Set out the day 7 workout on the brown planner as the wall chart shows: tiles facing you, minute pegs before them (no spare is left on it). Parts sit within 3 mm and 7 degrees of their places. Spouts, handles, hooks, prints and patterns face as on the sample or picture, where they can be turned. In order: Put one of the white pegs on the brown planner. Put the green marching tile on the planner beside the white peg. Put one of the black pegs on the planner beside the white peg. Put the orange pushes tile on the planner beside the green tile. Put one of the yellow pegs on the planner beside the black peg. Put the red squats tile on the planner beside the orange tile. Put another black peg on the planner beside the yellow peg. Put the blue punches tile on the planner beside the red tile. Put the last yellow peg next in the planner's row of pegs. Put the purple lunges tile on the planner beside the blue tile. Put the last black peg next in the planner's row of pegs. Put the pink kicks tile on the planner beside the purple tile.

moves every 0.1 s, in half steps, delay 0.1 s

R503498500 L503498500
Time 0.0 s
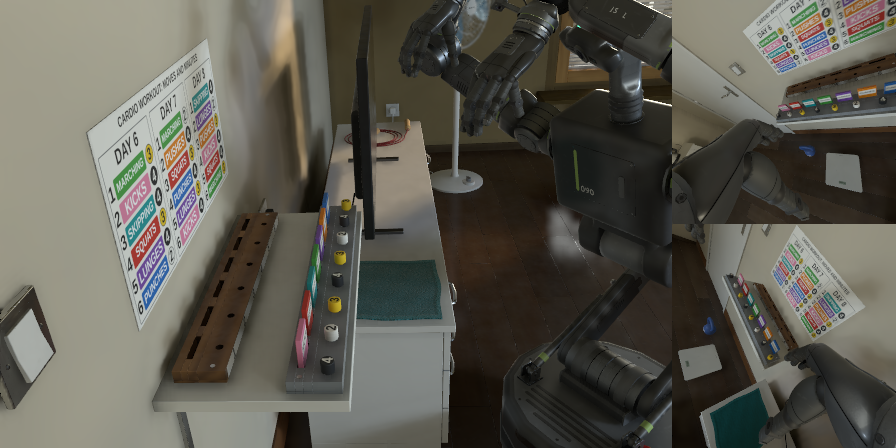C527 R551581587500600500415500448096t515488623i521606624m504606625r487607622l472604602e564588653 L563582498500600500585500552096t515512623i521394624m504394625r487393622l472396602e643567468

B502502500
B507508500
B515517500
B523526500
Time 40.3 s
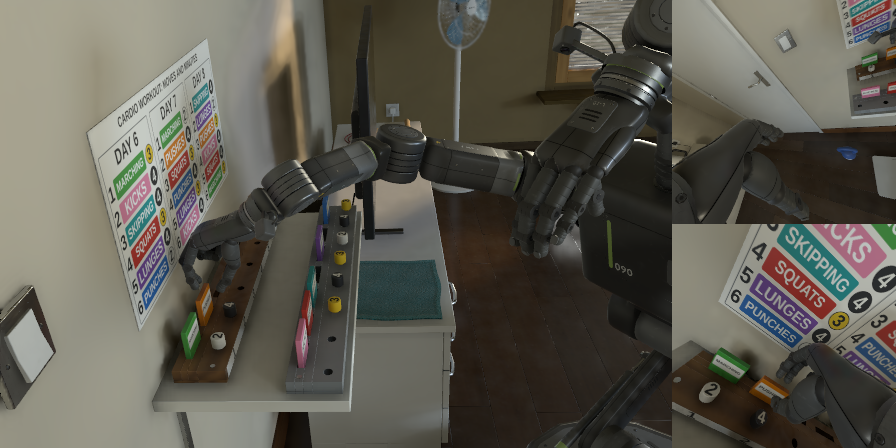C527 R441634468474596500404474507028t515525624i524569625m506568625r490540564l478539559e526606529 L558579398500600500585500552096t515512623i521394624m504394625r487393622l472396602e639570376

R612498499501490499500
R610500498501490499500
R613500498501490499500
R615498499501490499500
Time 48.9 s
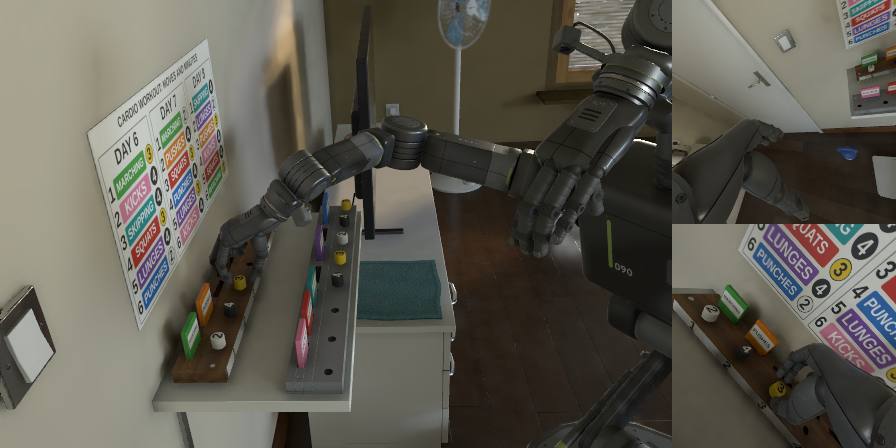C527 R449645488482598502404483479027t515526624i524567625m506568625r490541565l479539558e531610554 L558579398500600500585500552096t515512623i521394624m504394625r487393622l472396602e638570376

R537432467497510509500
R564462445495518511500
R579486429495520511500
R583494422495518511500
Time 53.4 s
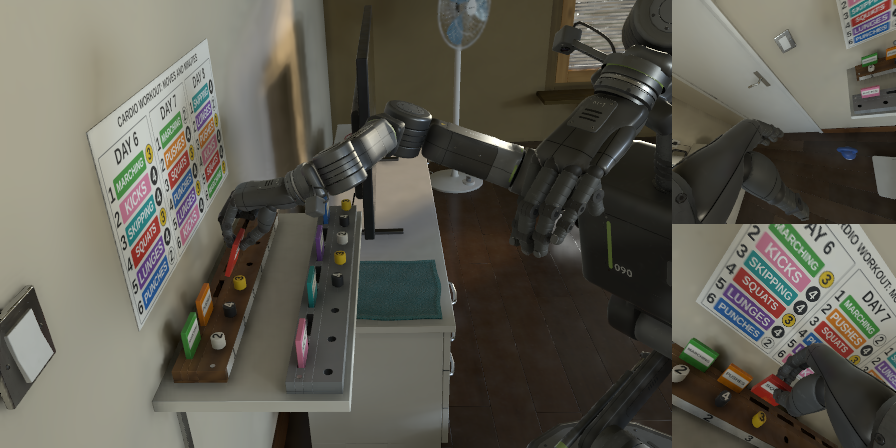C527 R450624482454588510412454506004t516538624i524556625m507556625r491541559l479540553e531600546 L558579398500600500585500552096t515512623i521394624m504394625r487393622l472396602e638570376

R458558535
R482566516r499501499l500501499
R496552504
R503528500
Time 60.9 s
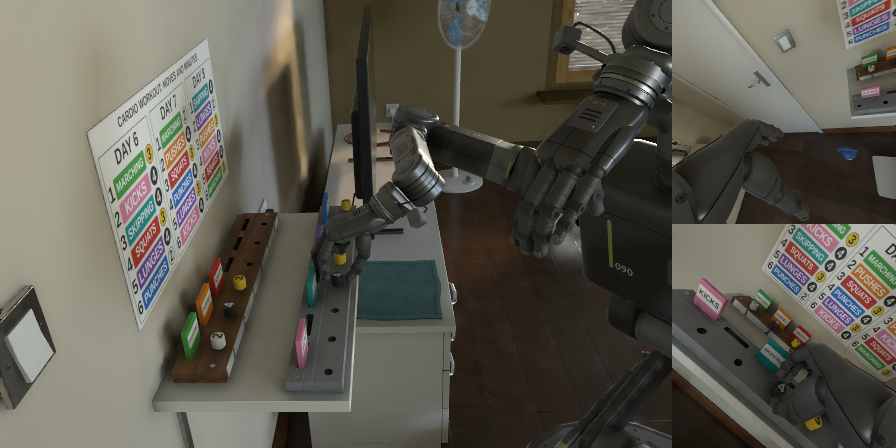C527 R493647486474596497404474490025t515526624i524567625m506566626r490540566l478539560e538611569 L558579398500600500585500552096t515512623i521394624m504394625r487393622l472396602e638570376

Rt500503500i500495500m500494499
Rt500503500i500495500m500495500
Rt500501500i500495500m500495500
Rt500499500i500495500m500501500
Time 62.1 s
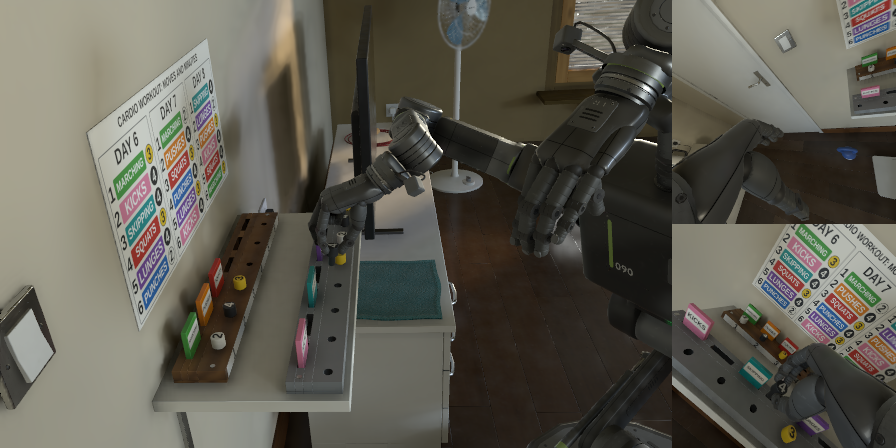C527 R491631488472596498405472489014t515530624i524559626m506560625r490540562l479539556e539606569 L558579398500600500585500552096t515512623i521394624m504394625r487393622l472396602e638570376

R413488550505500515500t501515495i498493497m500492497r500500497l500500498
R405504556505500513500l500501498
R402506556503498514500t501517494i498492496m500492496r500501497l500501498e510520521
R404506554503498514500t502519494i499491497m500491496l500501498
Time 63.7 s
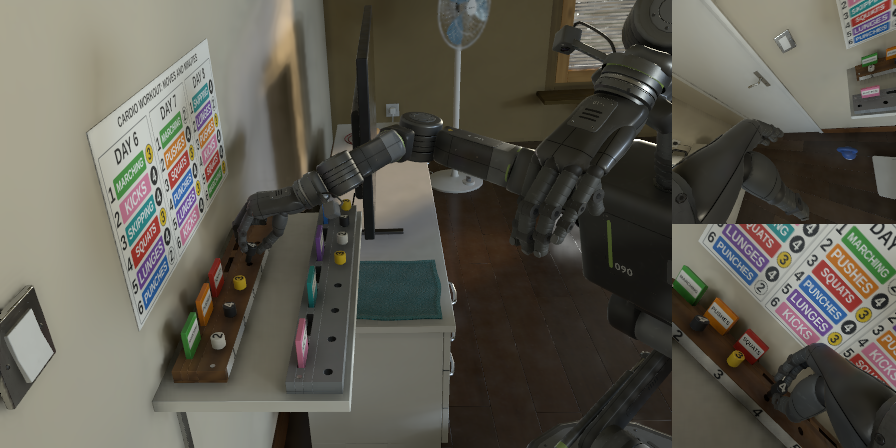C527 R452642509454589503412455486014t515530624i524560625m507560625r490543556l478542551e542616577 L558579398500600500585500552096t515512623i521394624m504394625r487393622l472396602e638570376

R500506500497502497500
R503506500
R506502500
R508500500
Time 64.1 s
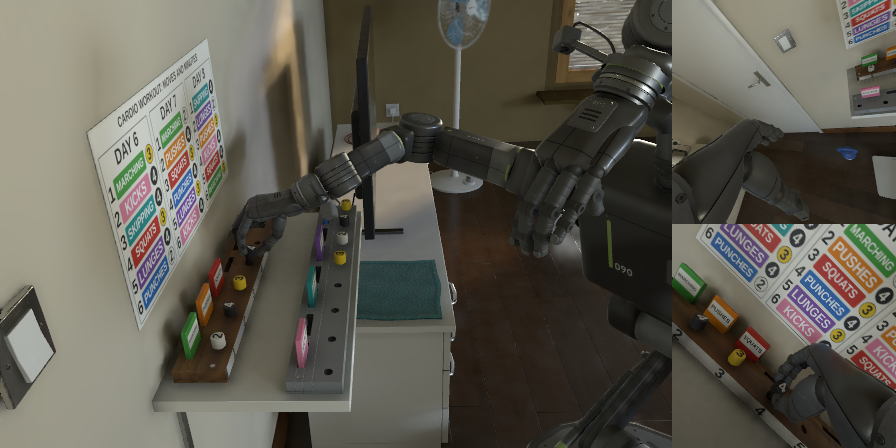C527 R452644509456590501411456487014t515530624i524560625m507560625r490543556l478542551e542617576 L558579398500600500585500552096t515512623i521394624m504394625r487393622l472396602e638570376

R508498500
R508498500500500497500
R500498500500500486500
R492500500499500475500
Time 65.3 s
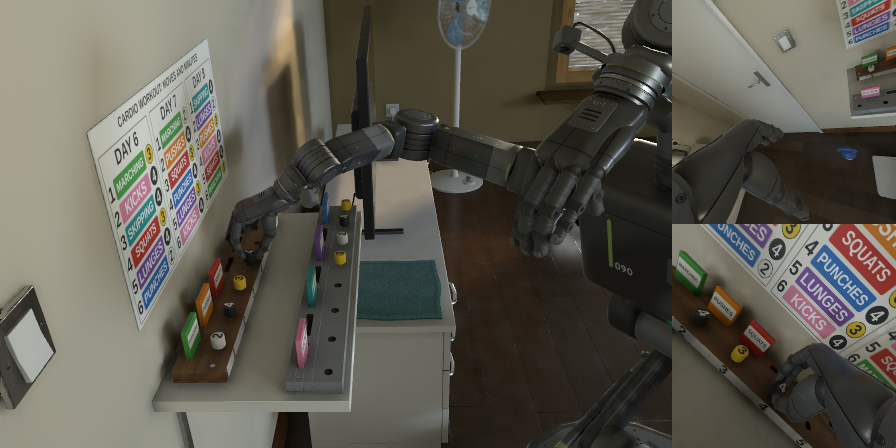C527 R451646510477597500403477488014t515530624i524560625m507559626r490543556l478542551e539613571 L558579398500600500585500552096t515512623i521394624m504394625r487393622l472396602e638570376

hold
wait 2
R500502500500500492500
R496508499498500484500t501510497i499495499m499495498
R496508499498500487500t500504499i500498499m500498499
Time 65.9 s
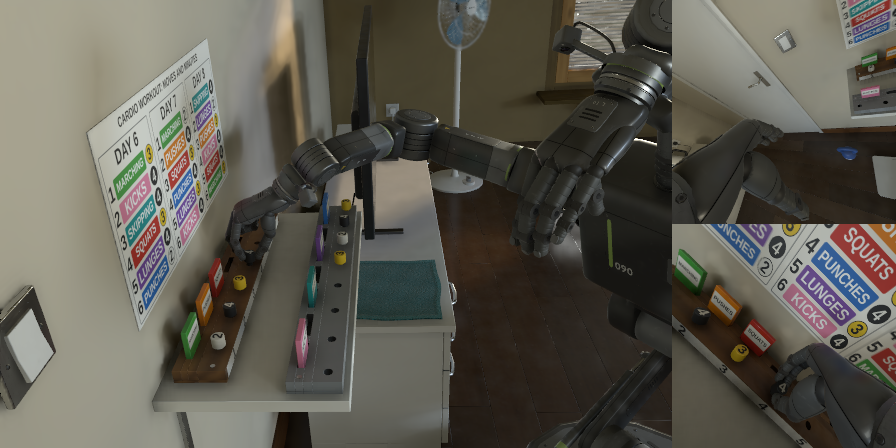C527 R450647510480598500403480488014t515530624i524560625m507559626r490543556l478542551e539613571 L558579398500600500585500552096t515512623i521394624m504394625r487393622l472396602e638570376

Rt500499500i500501500m500501500
Rt500499500
Rt500498500i500502500m500502500
Rt500498500i500503500m500503500
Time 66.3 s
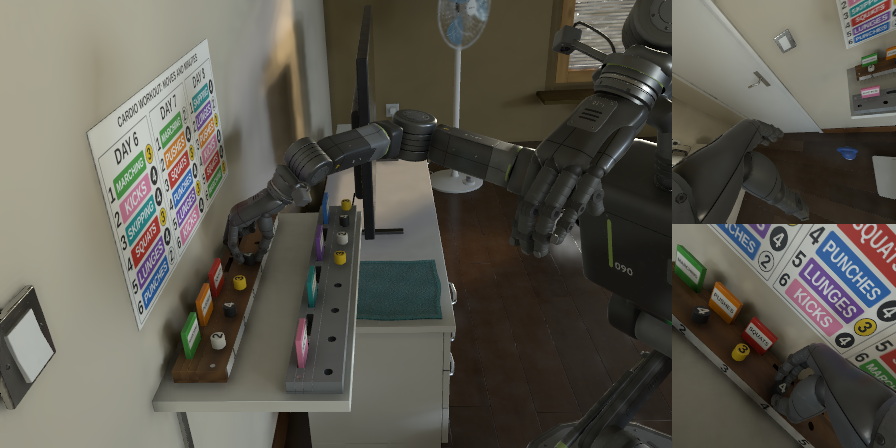C527 R450648510484599499402484488017t515528624i524561625m506561626r490543556l478542551e538612569 L558579398500600500585500552096t515512623i521394624m504394625r487393622l472396602e638570376

Rt500495500i500506500m500507500r500499501l500499501
Rt500497500m500507500r500499502
Rt500499500m500504500r500498506l501498505
Rr500499504l501499504
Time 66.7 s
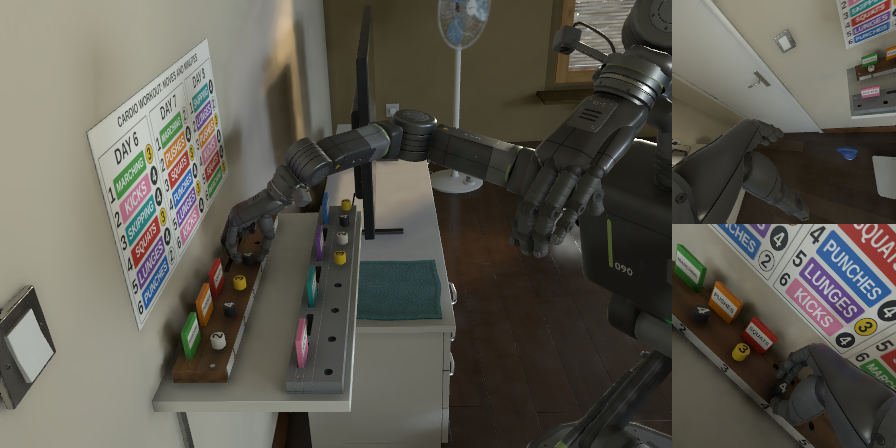C527 R450648510484599499402484488027t515525624i524567625m506568626r490542557l478541552e538613569 L558579398500600500585500552096t515512623i521394624m504394625r487393622l472396602e638570376

R503492500i500501500r500498507
R503476500r500499505l501499503
R503456500
R507430504500502503500r500500502l500499503
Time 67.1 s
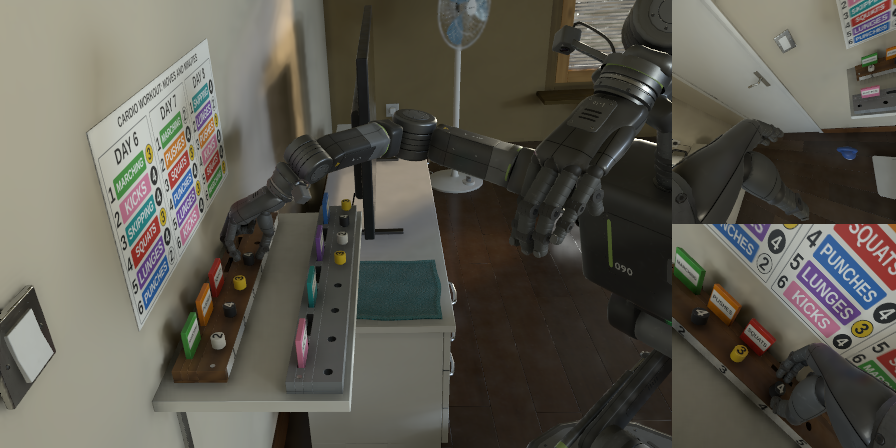C527 R450646510484599499402484488027t515525624i524568625m506568626r490540565l479539557e538612569 L558579398500600500585500552096t515512623i521394624m504394625r487393622l472396602e638570376

R516416512502504504500m500499499l500500502
R538432539500508508500t500501500
R561466567499510510500i500499500
R573490586499512510500
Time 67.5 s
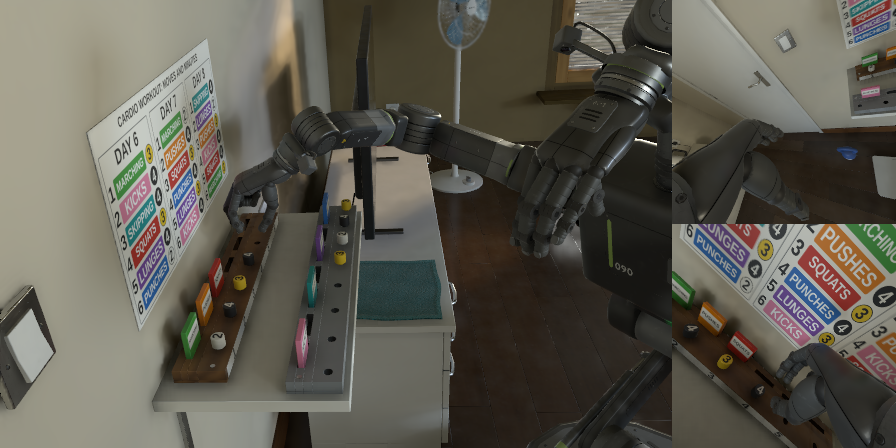C527 R454633515480598500402480492026t515526624i524568625m506567625r490540566l479539559e540609571 L558579398500600500585500552096t515512623i521394624m504394625r487393622l472396602e639570376

R575496589497510509500
R575498586497508509500
R577498585500508508500
R575498586500510508500
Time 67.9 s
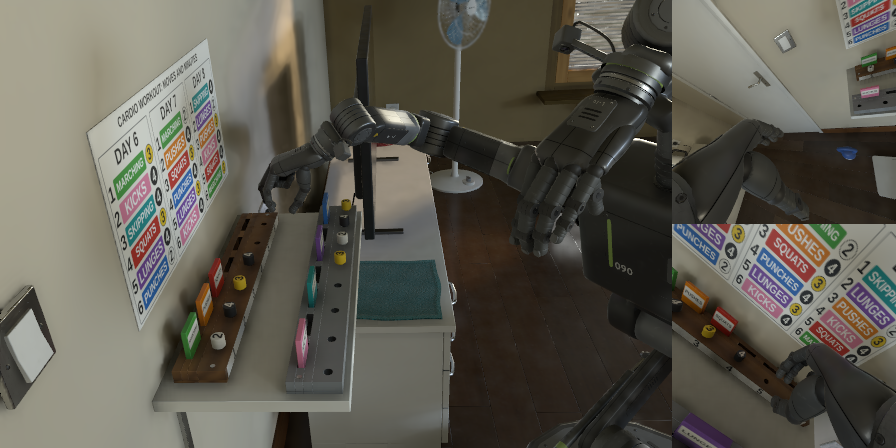C527 R469632532473596500404473498025t515526624i524567625m506567625r490540566l479539559e552619587 L558579399500600500585500552096t515512623i521394624m504394625r487393622l472396602e638570376

R575500586500510508500e573566548
R575504586499510507500e574574541
R570510578499508507500e570576531
R548522554
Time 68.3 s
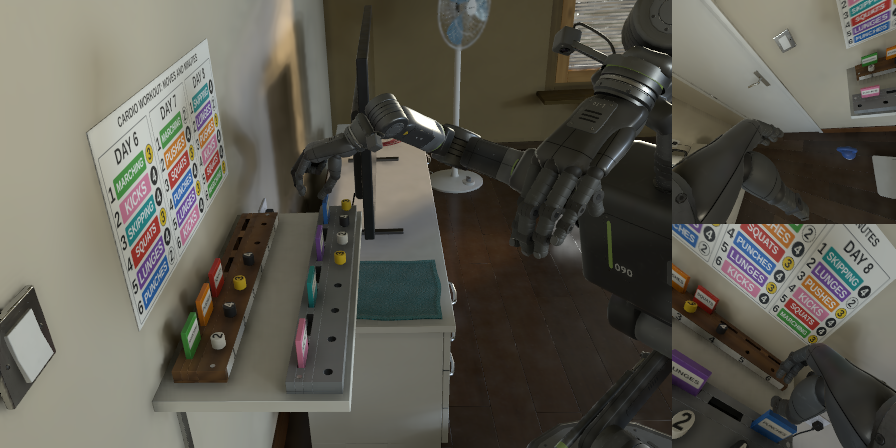C527 R483633549467594502406467505025t515526624i524567625m506567625r490540566l479539559e567632597 L558579398500600500585500552096t515512623i521394624m504394625r487393622l472396602e638570376

R525532526501502501500
R507524507
R503508500
hold
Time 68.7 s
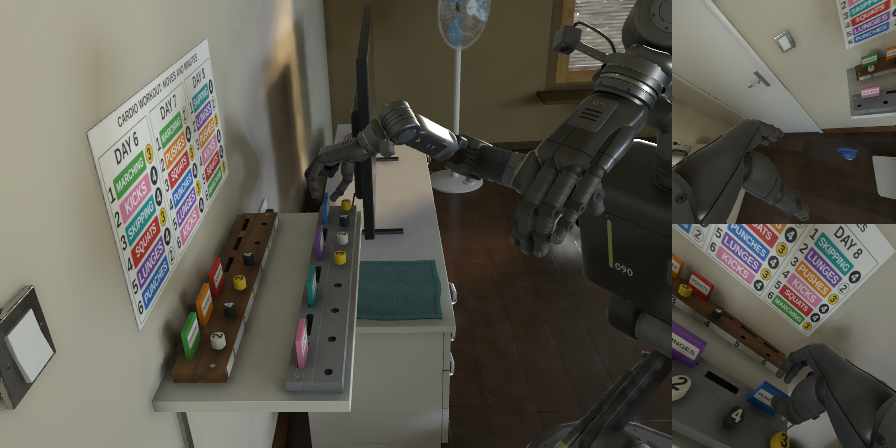C527 R488638555466594503406465506025t515526624i524567625m506567625r490540566l479539559e576640600 L558579398500600500585500552096t515512623i521394624m504394625r487393622l472396602e638570376

hold
hold
R503510500
R503522500t500502500i500498500m500498500
R503524500t500504500i500496500m500496500
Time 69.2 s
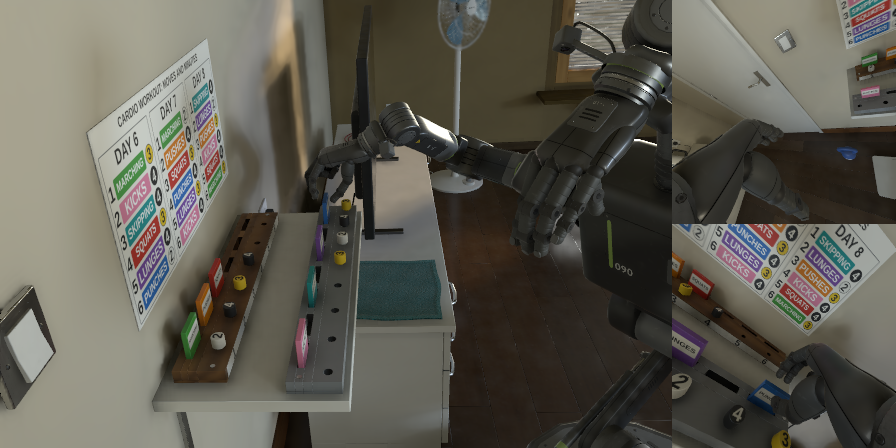C527 R488639555466594503406466506025t515526624i524567625m506567625r490540566l479539559e576641601 L558579398500600500585500552096t515512623i521394624m504394625r487393622l472396602e638570376

R503516500t500504500i500496500
Rt500504500i500496500m500496500
Rt500504500i500496500m500496500
Ri500496500
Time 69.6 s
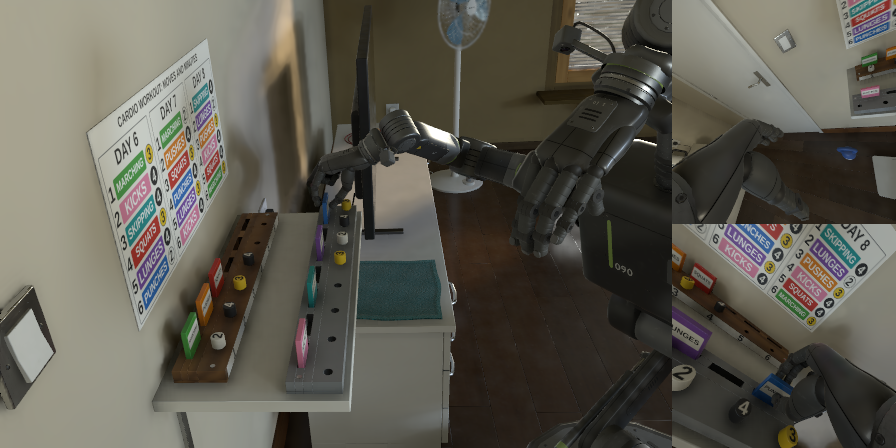C527 R488643555466594503406466506016t515531624i524562625m506562625r490540566l479539559e578642601 L558579398500600500585500552096t515512623i521394624m504394625r487393622l472396602e638570376

Rt500504500i500495500m500496500
Rt500504500i500495500m500496500
R501494499t500504500i500495500
R501476499t500499500m500496500
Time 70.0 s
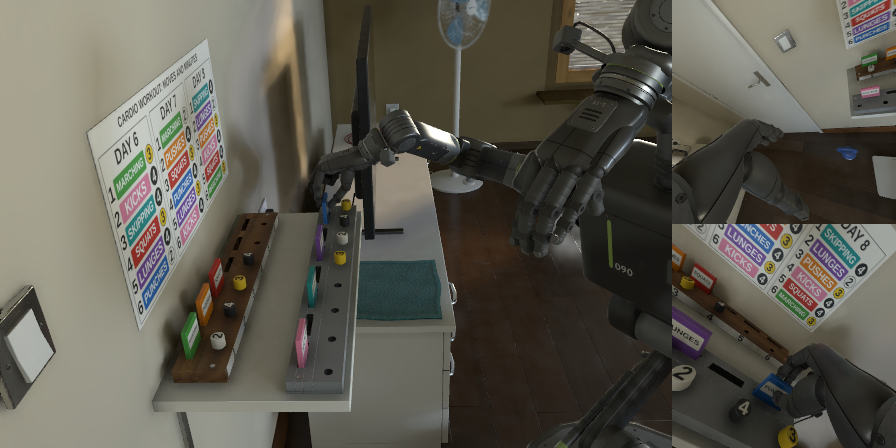C527 R488643555466594503406466506008t515534624i524557626m506558625r490540566l479539559e578642601 L558579398500600500585500552096t515512623i521394624m504394625r487393622l472396602e638570376

R503454500t500505498i499498499m500499499
R503426497t501514496i498495498m499496498r500500498l500501498e466478489
R497410492t502522492i498492497m499494497r500500497l501500497e452468484
R475416468503502506500t503521492i498491496m499492496e443450479
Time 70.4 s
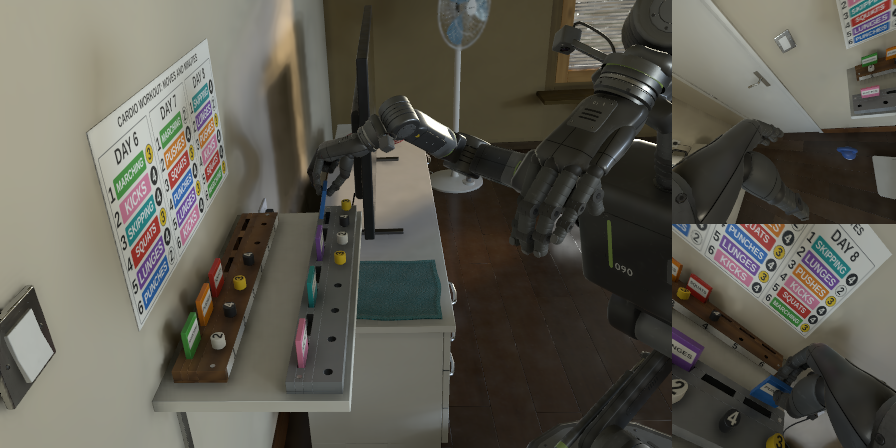C527 R488633555466594502406466506005t515536624i523556625m506557625r490540565l479539558e575639600 L558579398500600500585500552096t515512623i521394624m504394625r487393622l472396602e638570376

R451442442504502510500i498489496m500490496r500500497l501501498
R430466422506502511500r500500497l501501498
R422488414504502510500l500500498
R420498413504502510500r500500497l500500498
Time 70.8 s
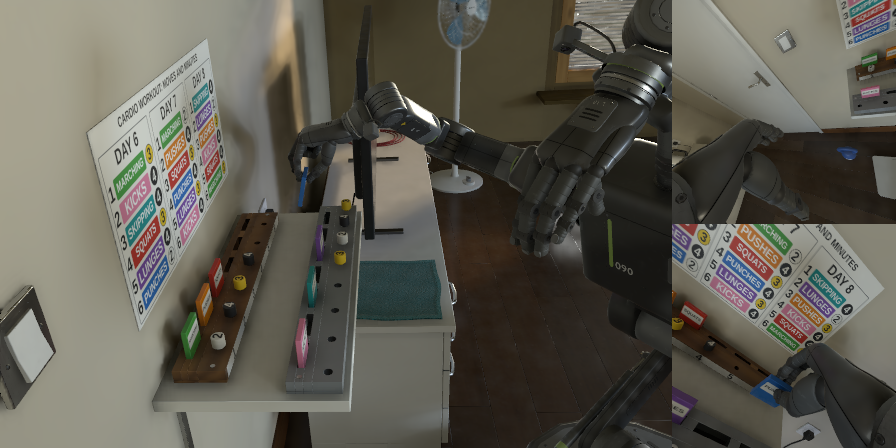C527 R476623543461592506408461507004t515537624i524556625m507556625r490540561l479540555e562627595 L558579398500600500585500552096t515512623i521394624m504394625r487393622l472396602e638570376

R422498411504502510500
R420498410504502510500t502520492r500501497l500501498
R420498410502500510500
R420500410502500510500e442452419
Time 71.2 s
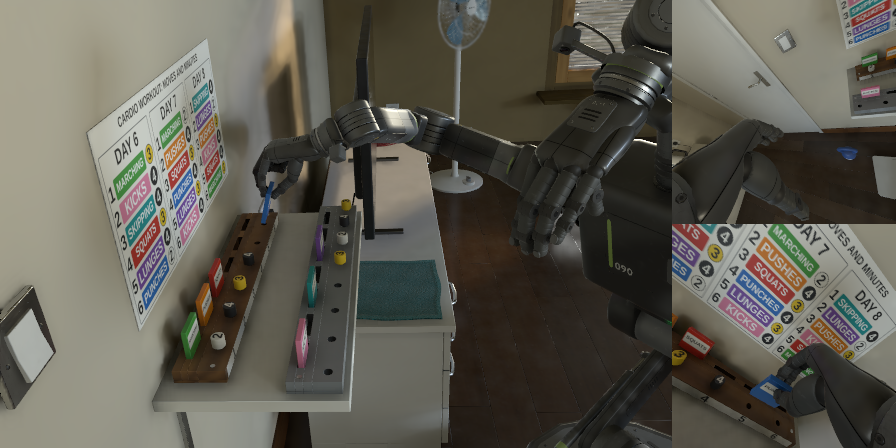C527 R460623526456589509411456507004t515537624i524555625m507556625r490540558l479540553e549616584 L558579398500600500585500552096t515512623i521394624m504394625r487393622l472396602e638570376

R423506415504502510500m499491495r499501498l500501499e446462418
R441530435503502508500e459484436
R462558456
R483566481500500503500r500502499l500501499
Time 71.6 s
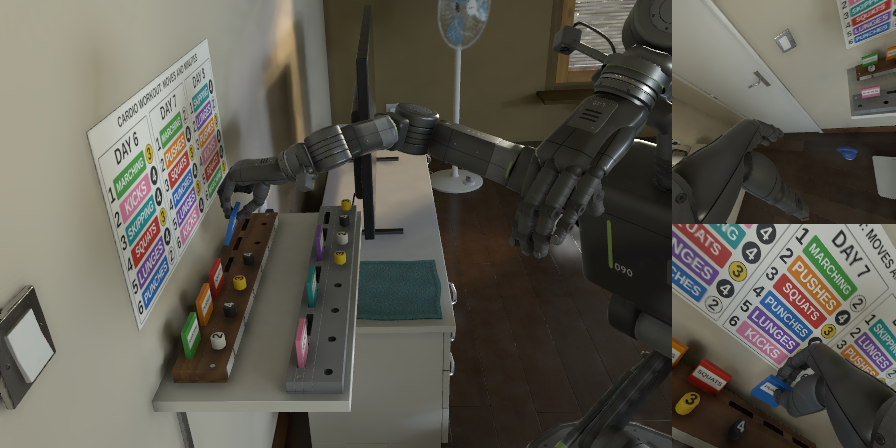C527 R445627511452587511413451506004t515537624i524555625m507556625r490541557l478541552e538609568 L558579398500600500585500552096t515512623i521394624m504394625r487393622l472396602e638570376

R496554493
R503532500
hold
hold
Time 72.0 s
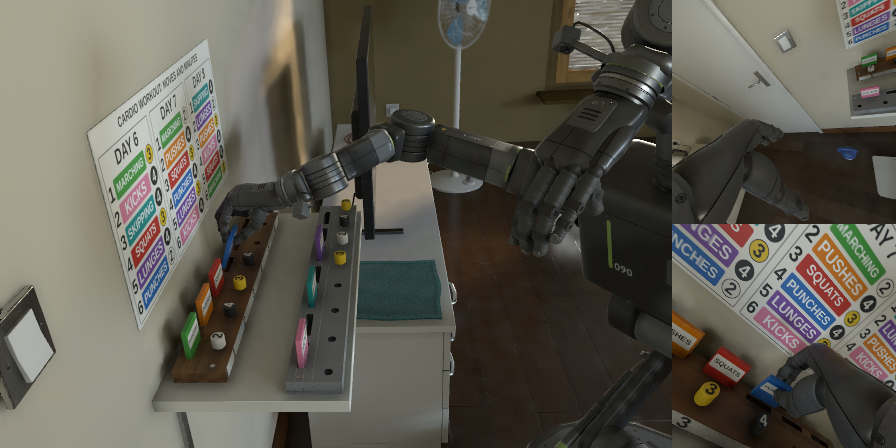C527 R444637509451587511413450506004t515537624i524555625m507556625r490543556l478542551e536612567 L558579398500600500585500552096t515512623i521394624m504394625r487393622l472396602e638570376

hold
hold
R499500501500502494500
R499504501498502487500
R500504500
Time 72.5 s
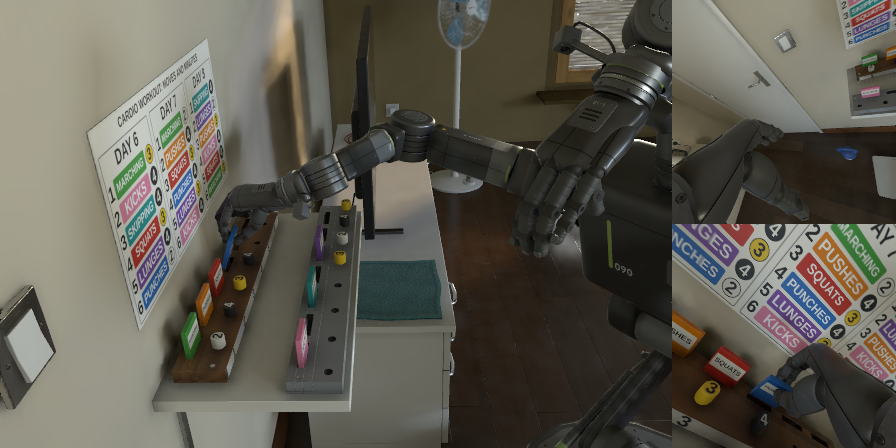C527 R443637510452587511413451506004t515537624i524555625m507556625r490543556l478542551e536612566 L558579398500600500585500552096t515512623i521394624m504394625r487393622l472396602e638570376

R504502498
R506500497
R507500496500502500500
R508498494
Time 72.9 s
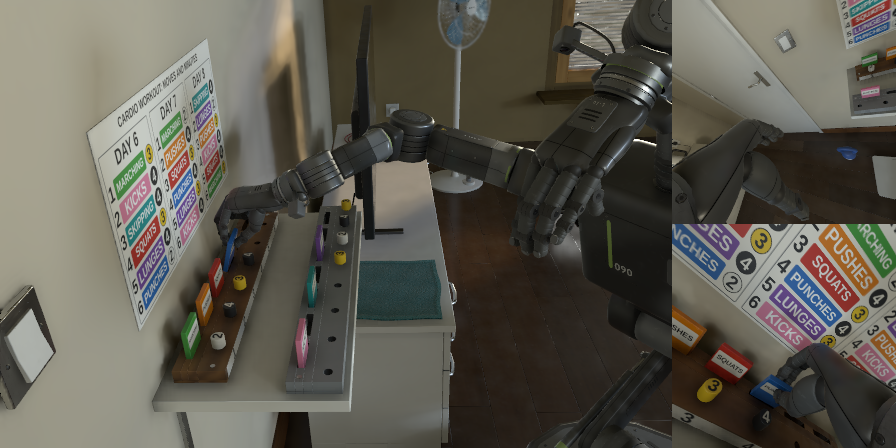C527 R443638509456589511411456507004t515537624i524555625m507556625r490543556l478542551e536611566 L558579398500600500585500552096t515512623i521394624m504394625r487393622l472396602e638570376

R508498491500500497500
R500498497498498490500
R490498504494498480500
R482504507490498476500
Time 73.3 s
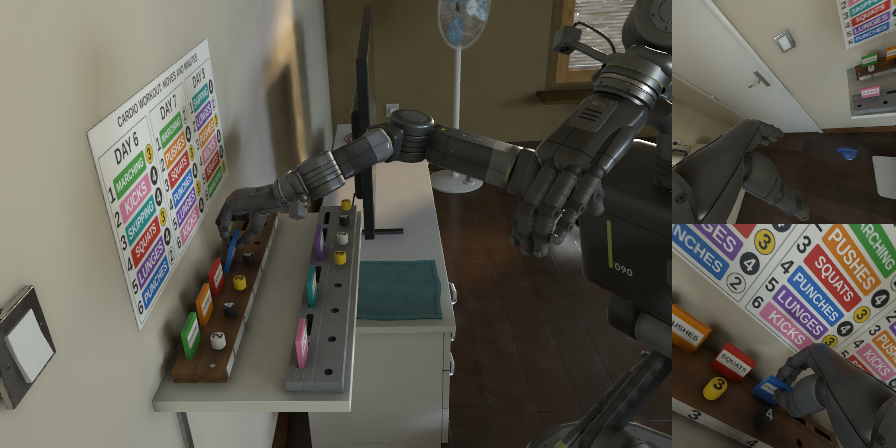C527 R444639508459591510409458508003t515537624i524555625m507556624r490543556l478542551e535611565 L558579398500600500585500552096t515512623i521394624m504394625r487393622l472396602e638570376

R482506507490498476500
R489504503495500485500
R497500500
R501498499500500500500
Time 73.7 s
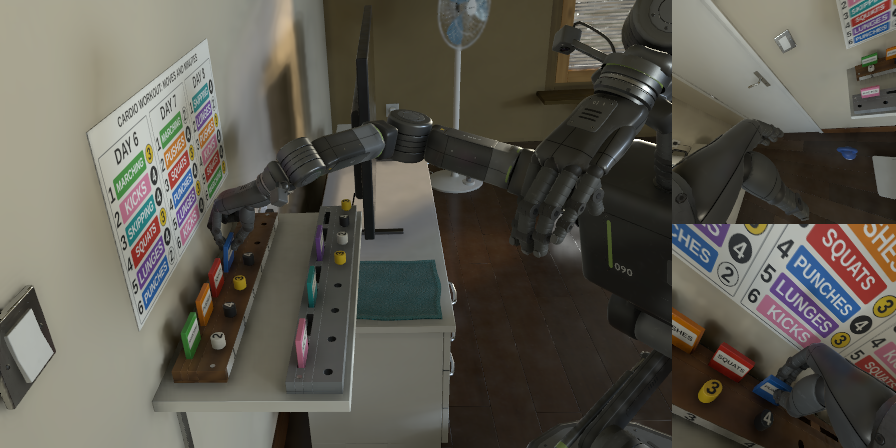C527 R441641510473596505404473509004t515537624i524555625m507556624r490543556l478542551e534610562 L558579398500600500585500552096t515512623i521394624m504394625r487393622l472396602e638570376

hold
hold
R497504503497500500500
R492512506494500500500t501515495i499493497m499493497
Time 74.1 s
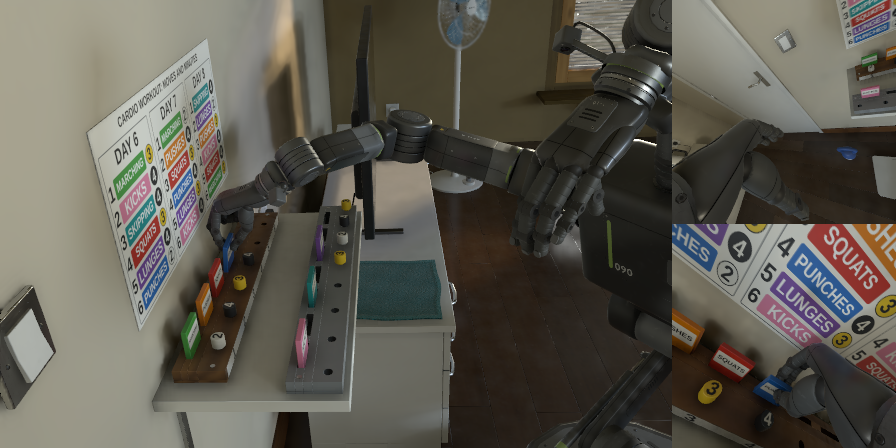C527 R441641510473596504404473509004t515537624i524555625m507556624r490543556l478542551e534610561 L558579398500600500585500552096t515512623i521394624m504394625r487393622l472396602e638570376

Rt500505498i500497499m500498499
Rt500499500i500501500m500501500
Rt500498500i499501500
Rt500498500i499502500m500501500
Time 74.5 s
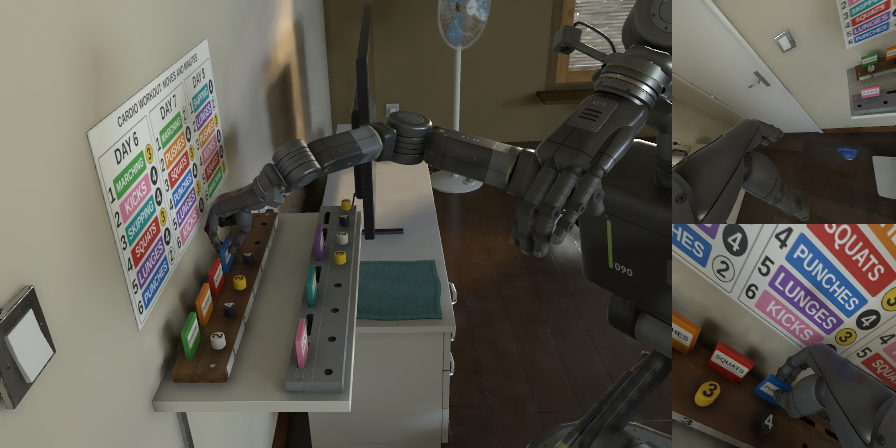C527 R440642510474596502404474509006t515536624i524556626m507557625r490543556l478542551e534611562 L558579398500600500585500552096t515512623i521394624m504394625r487393622l472396602e638570376

Rt500498500i500502500m500502500
Rt500496500i500506500m500505500r500499501l500499501
Rt500496500m500505500r500499502l501498504
Rt500497500r500498506l500499503
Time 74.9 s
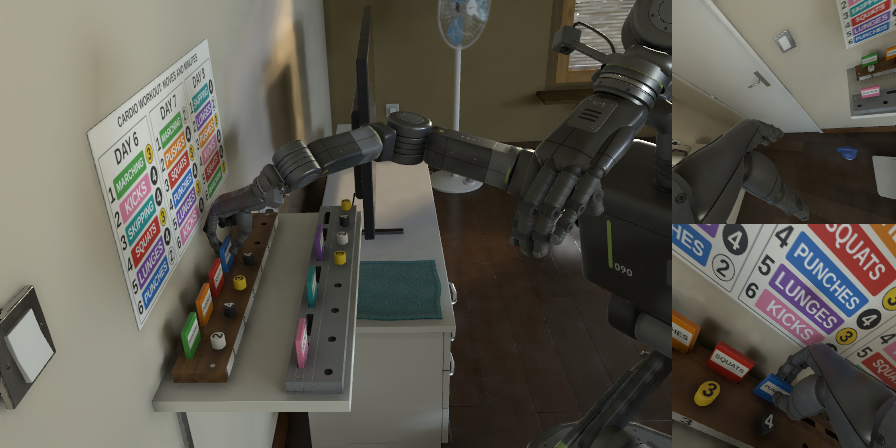C527 R439643510474596502404473509013t515532624i524561626m507561625r490543556l478542551e534611562 L558579398500600500585500552096t515512623i521394624m504394625r487393622l472396602e638570376

Rr500499504l501498506
R501494499r500497504l500499503
R501478499r500499505l500500503
R507460498t500497500i500503499m499503500l500500502
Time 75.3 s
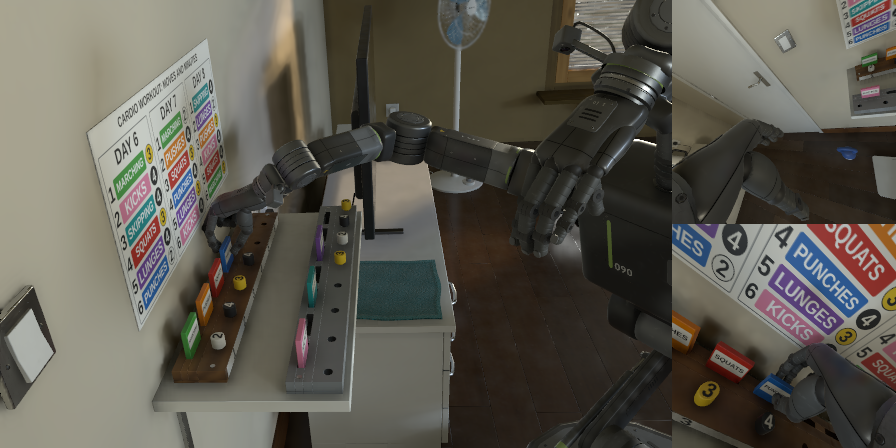C527 R439642510474596502404473510018t515530624i523563626m507563625r490540562l478539557e534611562 L558579398500600500585500552096t515512623i521394624m504394625r487393622l472396602e638570376

R530446498500494500500t500493500i500507499m499507500
R556444496500490500500i500507500m500508500
R583462494500488500500m500505500r500500501l501500501
R602482492500488500500e534502554
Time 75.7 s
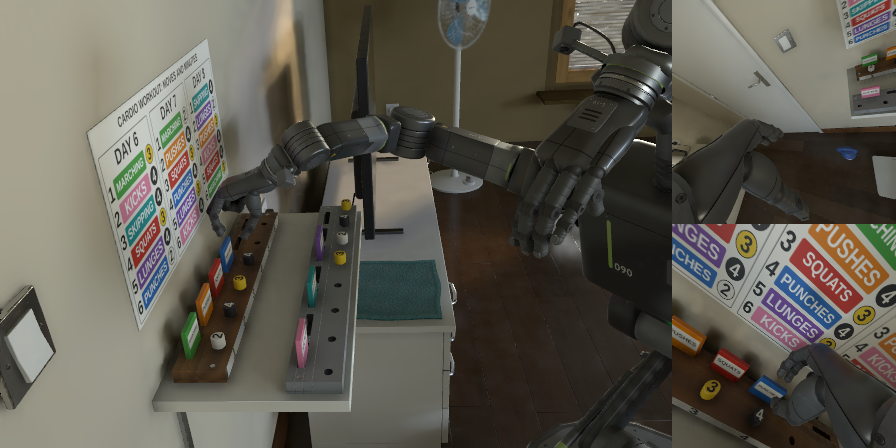C527 R446633510473596501404473505030t515524624i523570625m506570625r490540565l478540558e536609564 L558579398500600500585500552096t515512623i521394624m504394625r487393622l472396602e638570376

R610496492500490500500
R613498492501490499500l500499501
R614500490501490499500
R613500489500490497500
